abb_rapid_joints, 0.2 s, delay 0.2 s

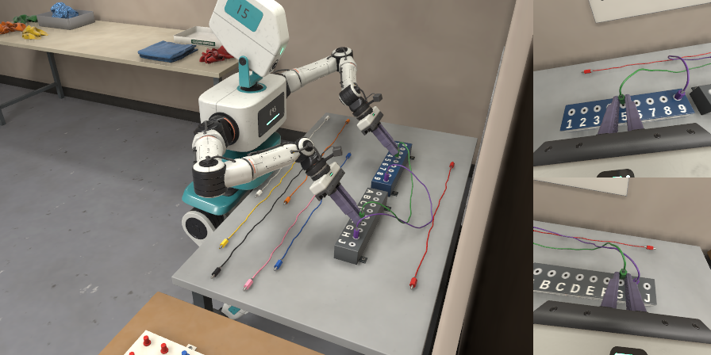R joints 105 60 -102 127 53 -71 75, 537 -236 94, 70 0 -71, 0 -100 0, 14. L joints 111 56 -108 128 54 -70 81, 534 215 96, 71 0 -71, 0 -100 0, 15. Torso joints 251. Base. Camera 817 -1352 923, -39 76 -52, 89 45 -2
T_ROB_R: MoveAbsJ [105.2,60.4,-102.4,127.4,53.5,-70.7,75.1], vmax, fine, tool0;
T_ROB_R: g_MoveTo 14.4;
T_ROB_L: MoveAbsJ [110.6,55.7,-108.1,127.8,53.9,-70.5,80.6], vmax, fine, tool0;
T_ROB_L: g_MoveTo 14.6;
Set_torso [250.8];
Set_base [0.0,0.0,0.0];

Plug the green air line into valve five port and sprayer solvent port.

T_ROB_R: MoveAbsJ [102.9,60.4,-103.3,127.7,50.2,-69.7,76.6], vmax, fine, tool0;
T_ROB_R: g_MoveTo 7.9;
T_ROB_L: MoveAbsJ [109.4,56.2,-108.6,129.2,50.1,-70.4,82.7], vmax, fine, tool0;
T_ROB_L: g_MoveTo 7.9;
Set_base [0.1,0.0,0.0];
